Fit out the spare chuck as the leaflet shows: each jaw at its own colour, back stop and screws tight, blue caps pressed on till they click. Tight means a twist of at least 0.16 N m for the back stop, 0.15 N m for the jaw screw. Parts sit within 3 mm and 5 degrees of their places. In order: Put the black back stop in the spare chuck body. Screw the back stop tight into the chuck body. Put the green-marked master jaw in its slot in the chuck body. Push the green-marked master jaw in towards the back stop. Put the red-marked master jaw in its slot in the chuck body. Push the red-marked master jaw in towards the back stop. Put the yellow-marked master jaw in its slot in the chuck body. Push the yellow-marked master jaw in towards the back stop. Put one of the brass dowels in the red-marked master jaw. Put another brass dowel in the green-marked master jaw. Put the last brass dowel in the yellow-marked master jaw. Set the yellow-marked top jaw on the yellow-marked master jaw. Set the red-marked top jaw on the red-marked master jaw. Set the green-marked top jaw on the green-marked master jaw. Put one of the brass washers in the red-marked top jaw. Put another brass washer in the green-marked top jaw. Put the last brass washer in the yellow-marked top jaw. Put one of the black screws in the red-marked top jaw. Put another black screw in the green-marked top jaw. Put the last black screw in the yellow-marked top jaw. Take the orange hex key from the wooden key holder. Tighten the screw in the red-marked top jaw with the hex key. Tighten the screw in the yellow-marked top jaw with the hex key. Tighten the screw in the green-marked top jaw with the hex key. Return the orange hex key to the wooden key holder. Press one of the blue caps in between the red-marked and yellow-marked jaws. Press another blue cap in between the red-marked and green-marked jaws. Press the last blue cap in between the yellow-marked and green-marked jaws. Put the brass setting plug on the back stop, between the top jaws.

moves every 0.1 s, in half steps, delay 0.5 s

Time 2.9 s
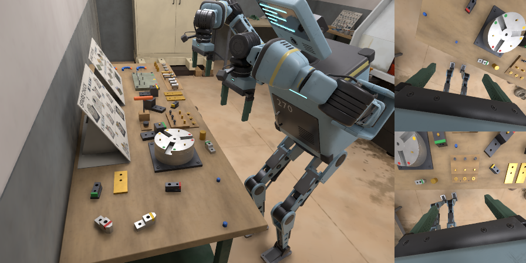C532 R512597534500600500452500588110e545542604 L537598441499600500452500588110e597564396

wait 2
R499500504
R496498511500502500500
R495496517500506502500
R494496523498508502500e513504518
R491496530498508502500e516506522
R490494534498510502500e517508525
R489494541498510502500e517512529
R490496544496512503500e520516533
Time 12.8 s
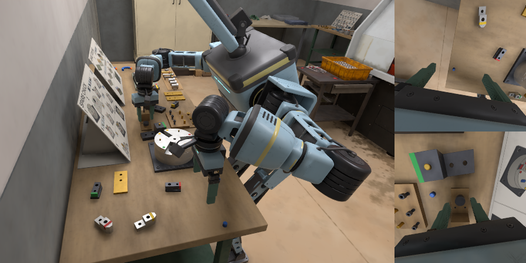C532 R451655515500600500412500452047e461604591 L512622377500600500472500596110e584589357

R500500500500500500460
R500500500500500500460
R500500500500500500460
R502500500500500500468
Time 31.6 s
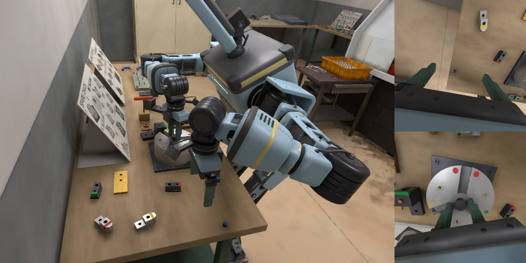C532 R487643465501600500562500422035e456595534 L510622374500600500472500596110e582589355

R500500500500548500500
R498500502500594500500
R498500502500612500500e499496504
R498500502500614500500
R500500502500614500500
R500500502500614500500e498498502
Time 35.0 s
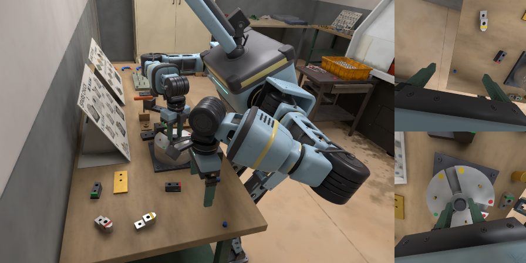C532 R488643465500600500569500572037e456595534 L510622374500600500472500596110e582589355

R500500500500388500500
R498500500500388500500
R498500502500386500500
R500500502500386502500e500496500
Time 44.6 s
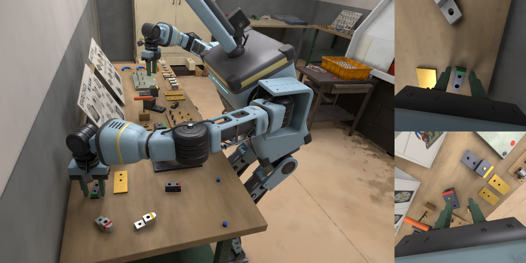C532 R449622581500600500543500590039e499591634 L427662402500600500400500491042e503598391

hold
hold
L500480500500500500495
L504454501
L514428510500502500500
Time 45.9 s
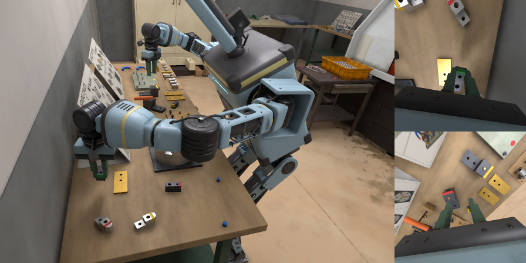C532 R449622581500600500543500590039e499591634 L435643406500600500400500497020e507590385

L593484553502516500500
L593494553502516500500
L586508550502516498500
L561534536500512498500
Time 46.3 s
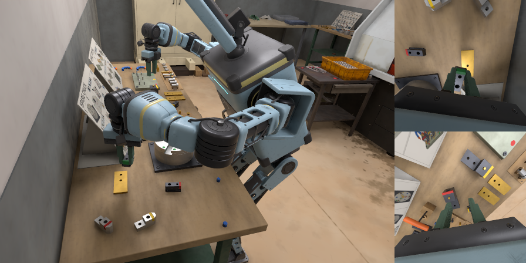C532 R449622581500600500543500590039e499591634 L451638416500600499400500507020e517586375

L530556519e500524498
L511552506e498520500
L502534502e503512495
L500514500502500500500
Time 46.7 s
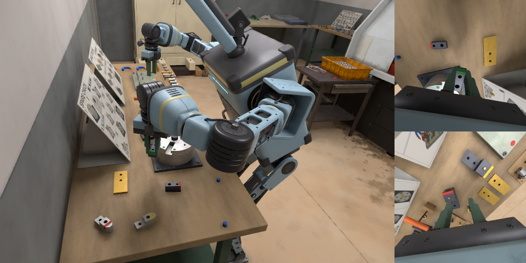C532 R449622581500600500543500590039e499591634 L473635428499600500402499520020e524584370

hold
hold
hold
hold
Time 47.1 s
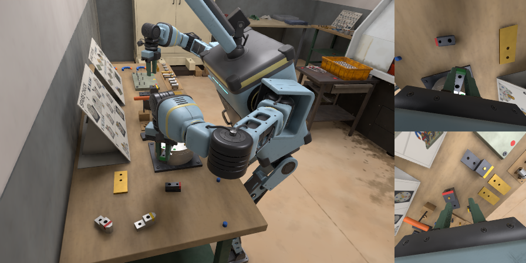C532 R449622581500600500543500590039e499591634 L479645432500600499403500524020e524588369

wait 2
L503500508508492499500
L504502513514486500500
L504502511510490500500
L502500510
L501500508
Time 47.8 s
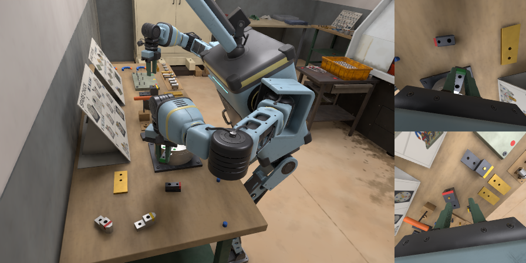C532 R449622581500600500543500590039e499591634 L479647432500600500403500524020e525589369

L503502504
L504502501
L506502501
L504500501500502500500
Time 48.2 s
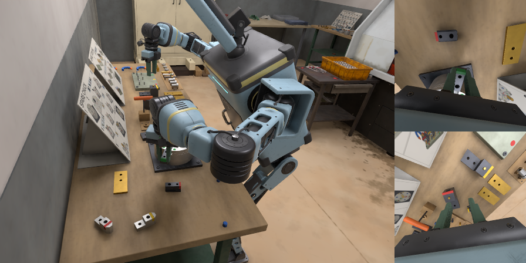C532 R449622581500600500543500590039e499591634 L480647433500600506402499517020e526590368

L500500502496506501500
L499496504492510501500
L497496507490510502500
L499496504492506501500
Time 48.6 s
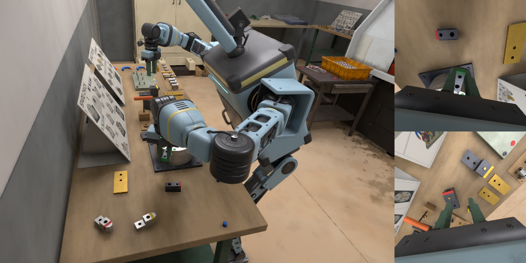C532 R449622581500600500543500590039e499591634 L480647434500600506401499517020e526590368

hold
hold
L502498514
L505498526
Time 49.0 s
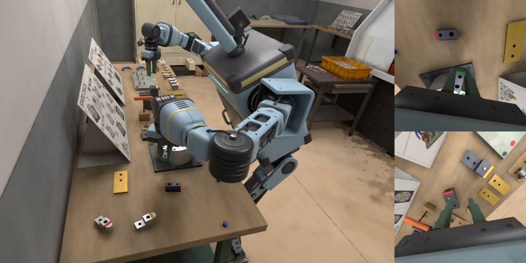C532 R449622581500600500543500590039e499591634 L480647435500600504402499520020e525590369

L508498531498502500500
L507498529
L503498520
L501500506
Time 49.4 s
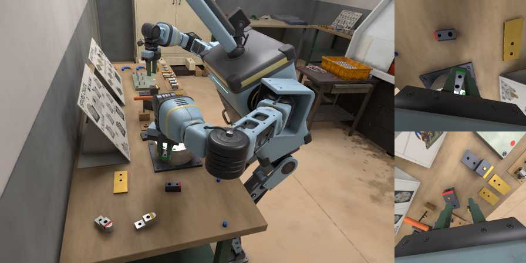C532 R449622581500600500543500590039e499591634 L480647435499600500403499523020e523589370

hold
hold
L500500500500500500510
L500500500500500500507
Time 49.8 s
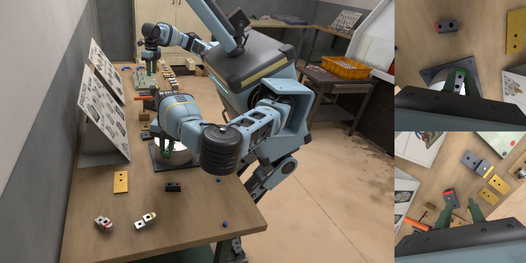C532 R449622581500600500543500590039e499591634 L482647441499600499403499524020e519589373

hold
hold
L500500498
L498498486
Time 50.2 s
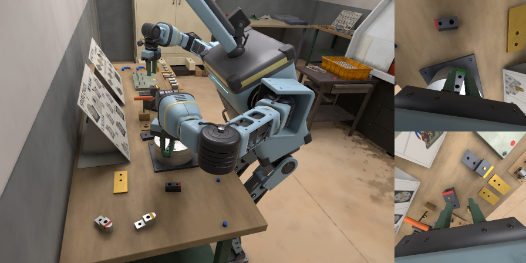C532 R449622581500600500543500590039e499591634 L482647442499600500403499524020e518589374

L494496475500500498500
L493496471
L495498474
L497498484
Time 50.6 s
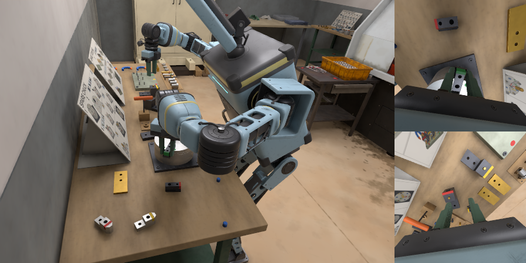C532 R449622581500600500543500590039e499591634 L482647442499600500403499524027e518589374

hold
hold
L500500500500500500485
hold
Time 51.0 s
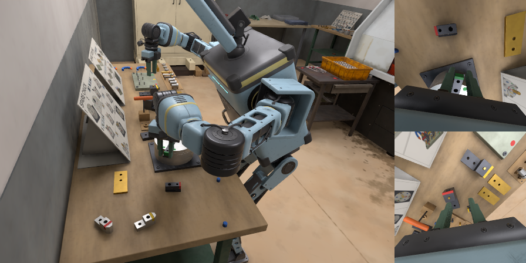C532 R449622581500600500543500590039e499591634 L481646438500600500403500524027e521589372

hold
hold
L500500502
L503500518e489492508
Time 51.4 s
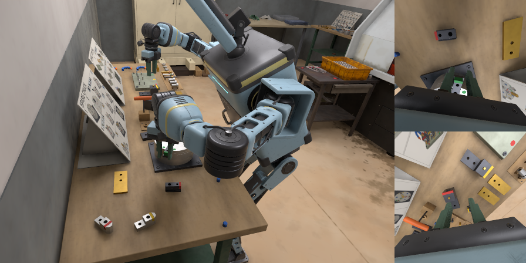C532 R449622581500600500543500590039e499591634 L480646436500600500403500524027e522589371

L508500531
L508500535
L507500529
L505500517
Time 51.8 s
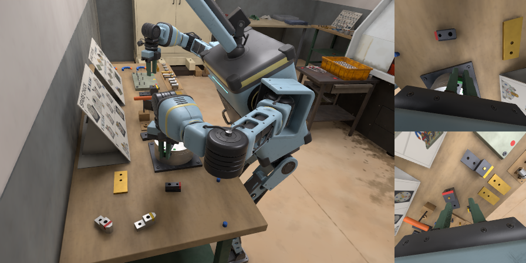C532 R449622581500600500543500590039e499591634 L480646436500600500403500524012e522589371

hold
hold
L499482496
L499462494
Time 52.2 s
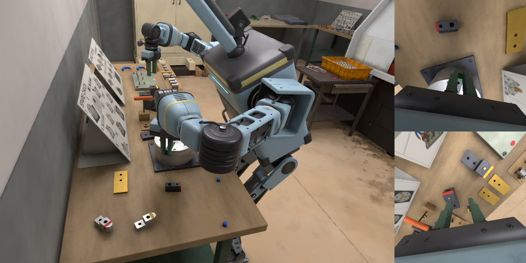C532 R449622581500600500543500590039e499591634 L482646441500600500403500524012e519588373

L499452494
L500456498
L500472498
L498490500
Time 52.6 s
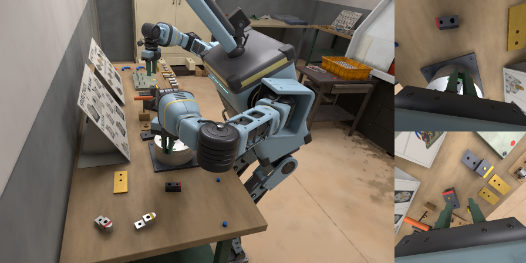C532 R449622581500600500543500590039e499591634 L482646443500600500403500524011e518588374

hold
hold
B499500500
B491503500
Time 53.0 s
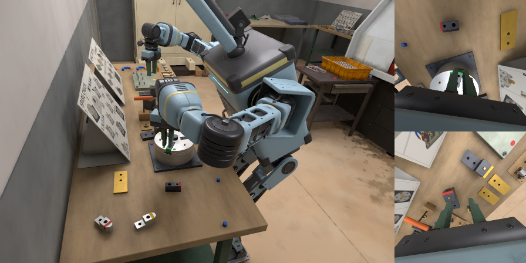C532 R449622581500600500543500590039e499591634 L482636442500600500403500524012e519584374

B476507500
B461511501
B453513501
B452514501
B459512501
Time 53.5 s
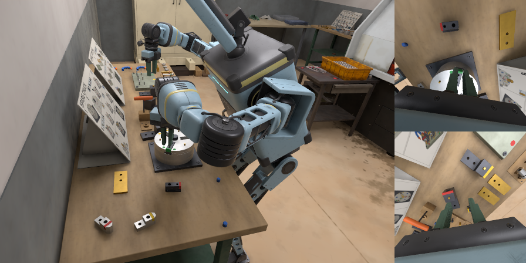C532 R449622581500600500543500590039e499591634 L482636442500600500403500524012e519584374

B473508501
hold
hold
hold
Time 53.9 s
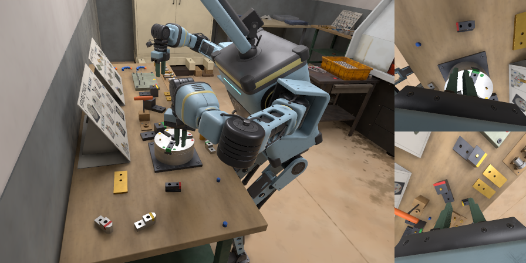C532 R464622581500600500543500590039e514591634 L497636442500600500403500524012e534584374

hold
hold
hold
hold
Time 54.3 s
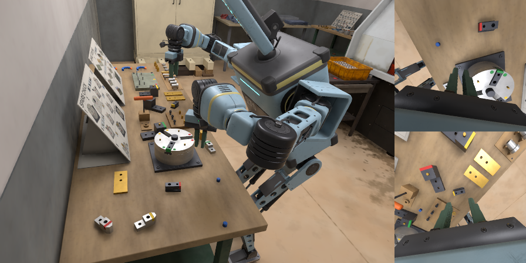C532 R478622580499600500543500590039e527591634 L511635442499600500403499523012e547584374

L498502498500496500530
L494506489500476500500
L488510476500452500500
L477518463500424500500
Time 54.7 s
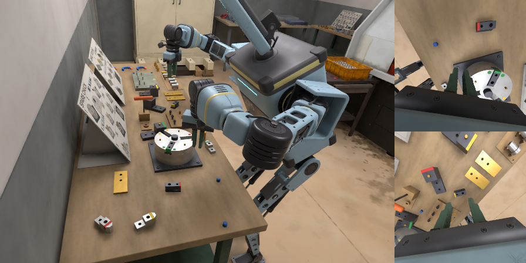C532 R476622580500600500543500590039e526591634 L509636442500600500403500523012e546584374

L472522454500404500500
L469524451498394500500e520504484
L469524451498392500500e514504489
L469524449498392500500e514508489
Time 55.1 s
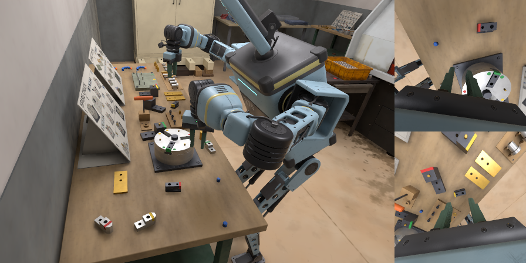C532 R476622580500600500543500590039e526591634 L509636441500600500401500516034e547584374

L469528449500392500500e514512489
L469534449498392502500e514512489
L471542452498400500500e509518492
L480544467498428500500
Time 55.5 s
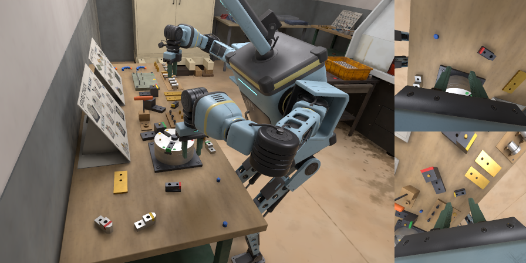C532 R476622580500600500543500590039e526591634 L503641432500600500412500452042e551586371

L489544484500460500500
L495526493500484502500
L500510498
hold
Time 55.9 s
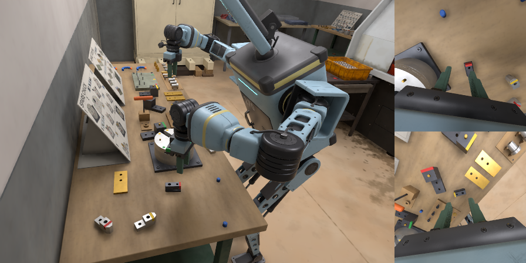C532 R476622580500600500543500590039e526591634 L497646422500600500464500407042e553588369

hold
hold
hold
hold
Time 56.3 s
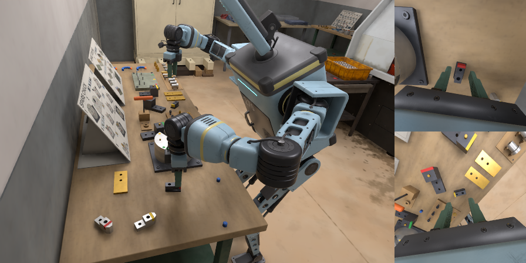C532 R476622580500600500543500590039e526591634 L493655416500600500510500401042e554592368

L502514500
L504530499
L502534500
L500526500
L500514500
hold
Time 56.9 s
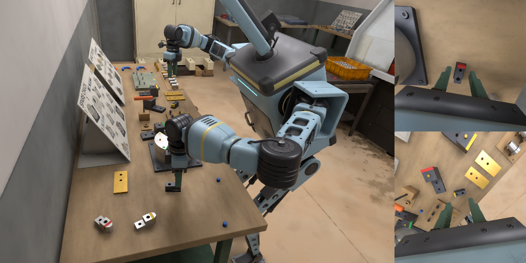C532 R476622580500600500543500590039e526591634 L494655416500600500510500401042e554592368

hold
L500500500500500500474
hold
hold
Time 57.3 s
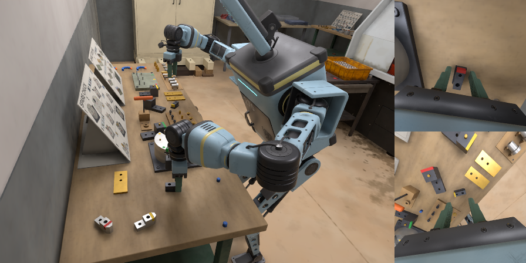C532 R476622580500600500543500590039e526591634 L494662416500600500510500401042e554595368

hold
hold
hold
L500478500500500500495
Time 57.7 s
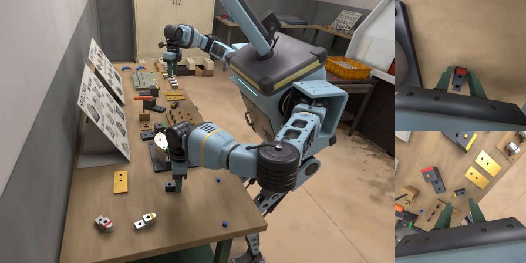C532 R476622580500600500543500590039e526591634 L494662416500600500510500400031e554595368

L500454500
L500426502
L504410510e500454502
L511406527500498500500
L520416547500496500500
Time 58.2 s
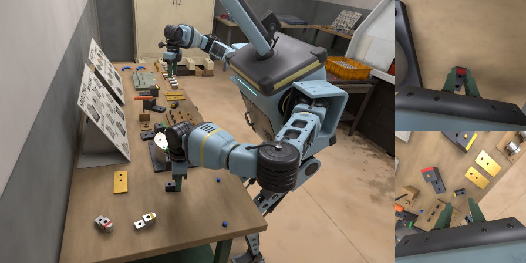C532 R476622580500600500543500590039e526591634 L494662416500600500510500401020e554595368

L533442569500494500500
L537464585500492500500
L541482592500492500500
L541490596500492500500e456478536
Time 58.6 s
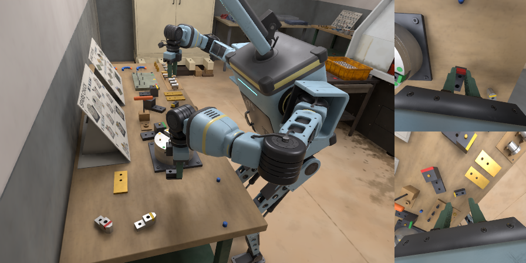C532 R476622580500600500543500590039e526591634 L495645417499600500510500401020e554589368

L543496596500492500500
L543496594500492500500
L543494596500492500500
L543498594500490500500
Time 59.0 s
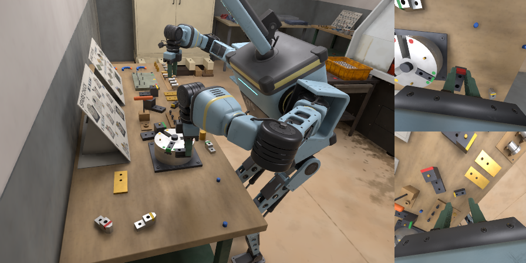C532 R476622580500600500543500590039e526590634 L502635433500600500515500401020e551583371

L543510592500490500500
L537524585502492502500
L526546556
L513562526500498500500e480524524
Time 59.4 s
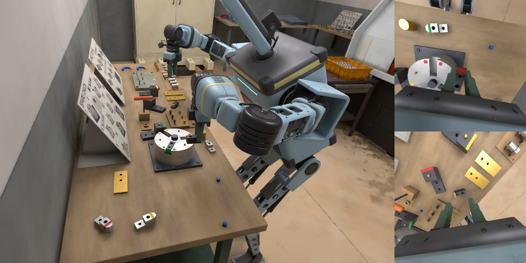C532 R476622580500600500543500590039e526591634 L510634451499600499520500402020e541579380

L503552508
L500532500
L500512498
hold
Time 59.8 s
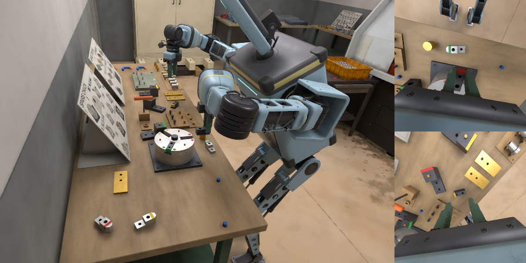C532 R476622581500600500543500590039e526591634 L520637472499600500527500404020e530578394

L500498500
hold
hold
hold
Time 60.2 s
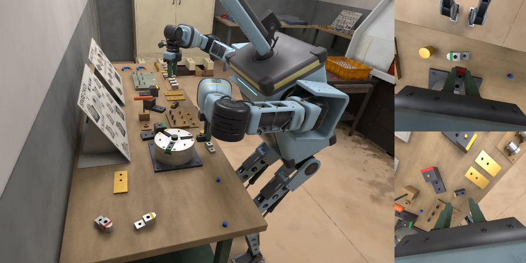C532 R476622580500600500543500590039e526591634 L521647474499600499528500404020e527582398

hold
L487498498499492506500
L477496498498484513500
L479496498498488511500
L487498496
L493500497
L498504500
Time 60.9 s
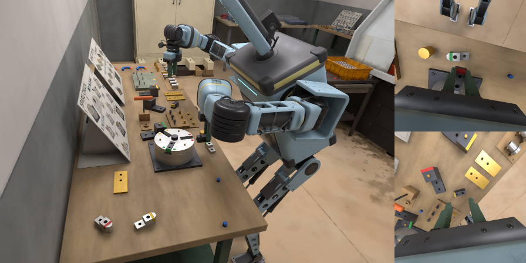C532 R476622580500600500543500590039e526591634 L521647474499600499528500404020e527583398

L497504505
L497502505
L496500503500504498500
L498498498501506496500
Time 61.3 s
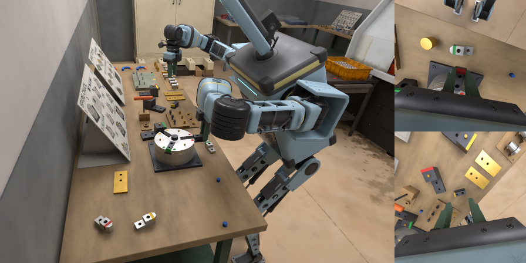C532 R476622580500600500543500590039e526591634 L517647473493600498535501406020e527582398

L497496496503508493500
L497494494505510491500
L499496496503506493500
hold
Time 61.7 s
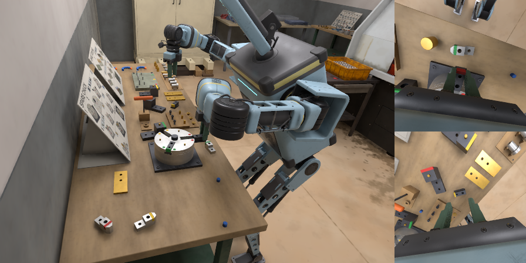C532 R476622580500600500543500590039e526591634 L516648474493600498535500406020e526582399

L500498500
hold
hold
hold
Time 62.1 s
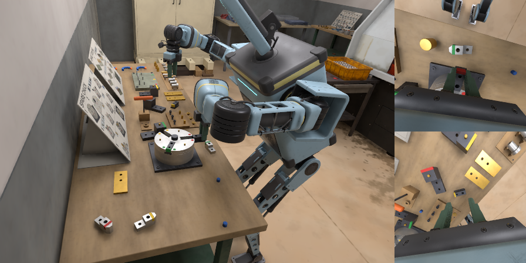C532 R476622580500600500543500590039e526591634 L516647473498600500529501404020e527583397

L487498496
L474498492500502498500
L470498489
L472500491
L483500495
hold
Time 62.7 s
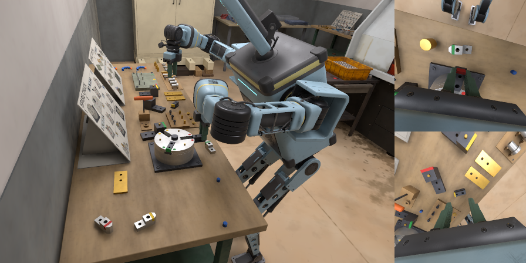C532 R476622580500600500543500590039e526591634 L516647473499600500529501404020e527583397

hold
L498500500500500500510
L498500500500500500507
L500500500
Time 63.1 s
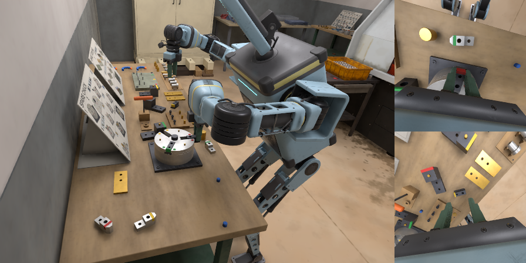C532 R476622580500600500543500590039e526591634 L510647471500600500528500404020e528584396

hold
L502500500
L513498504
L524498508
L530496509
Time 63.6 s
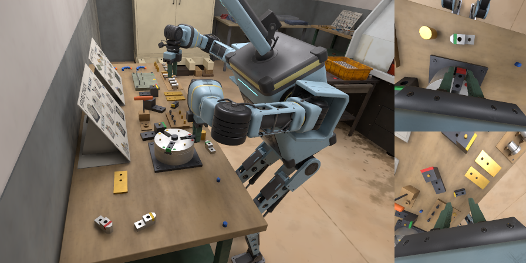C532 R476622580500600500543500590039e526591634 L509647471500600500528500404027e528584396

L528496507
L517498505
hold
hold
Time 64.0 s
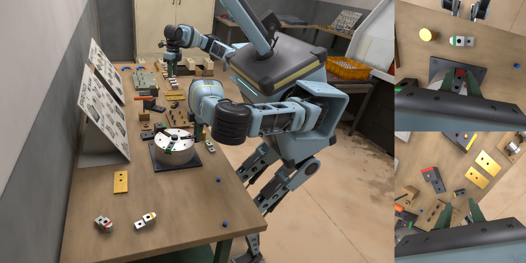C532 R476622580500600500543500590039e526591634 L511646471500600500529500404027e528584396

L500500500500502498485
hold
L500500500500500500500
hold
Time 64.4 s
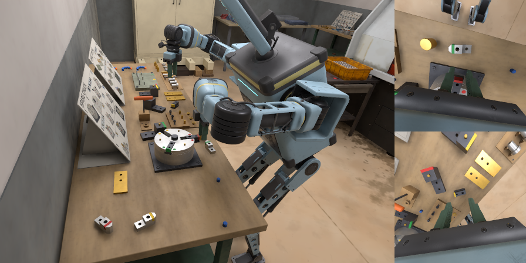C532 R476622580500600500543500590039e526591634 L516646473499600500528500404027e527583397

L498500498
L483500495
L468500491
L466500490e502498498
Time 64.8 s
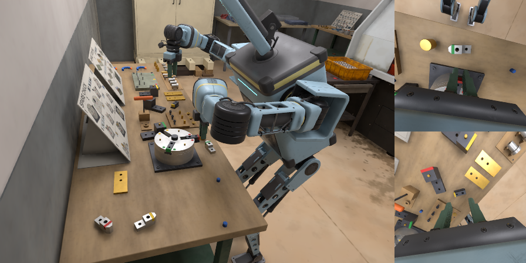C532 R476622580500600500543500590039e526591634 L516646473500600500528500404012e527583397

L472500491e502492500
L483500495e500494502
hold
hold
hold
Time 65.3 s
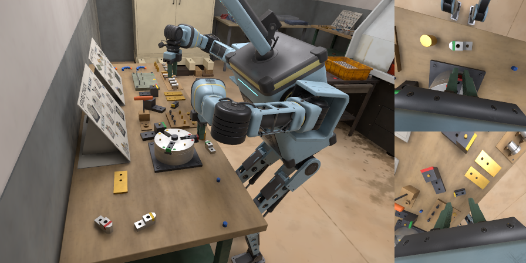C532 R476622580500600500543500590039e526591634 L512646472500600500528500404012e527584396

R501518496500476500503 L504484499
R505538491500450500500 L508468497
R508556486500422500500 L512454478
R507570483500404500500 L518452450
